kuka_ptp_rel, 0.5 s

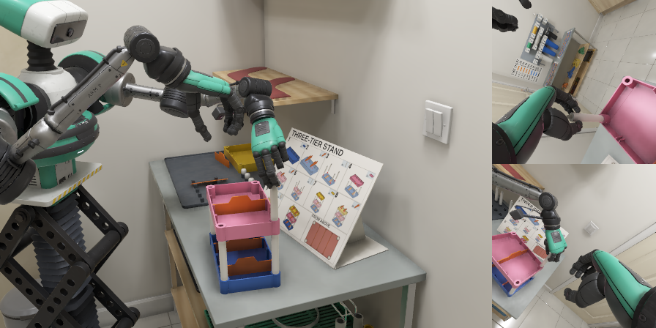R joints 78 53 -40 89 87 -82 -10, 552 -246 443, 12 11 -99, 75 64 16, 29, tips 15 25 124, 21 69 125, 4 69 125, -12 70 122, -28 72 109. L joints 82 -1 -57 46 73 -67 -51, 633 -94 284, 30 4 -95, -11 99 0, 14, tips 15 -32 124, 24 -62 125, 6 -62 125, -10 -43 56, -22 -42 51. Torso joints 326. Base. Camera 802 -1091 694, -21 91 -34, 98 21 -4

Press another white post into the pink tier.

R: PTP_REL {A1 -0.01, A2 -0.02, A3 -0.01, A4 -0.07, A5 0.00, A6 0.01, A7 -0.05}
R: GRIP(29.8)
L: PTP_REL {A1 0.28, A2 -0.02, A3 0.10, A4 0.12, A5 0.01, A6 -0.31, A7 0.23}
L: GRIP(32.1)
L: SET_thumb({thumb_x 0.0, thumb_y 9.4, thumb_z 0.0})
L: SET_index({index_x 0.0, index_y -7.6, index_z -0.1})
L: SET_middle({middle_x 0.0, middle_y -7.7, middle_z -0.1})
L: SET_ring({ring_x 0.3, ring_y 2.8, ring_z 6.7})
L: SET_little({little_x -0.6, little_y 1.9, little_z 5.3})
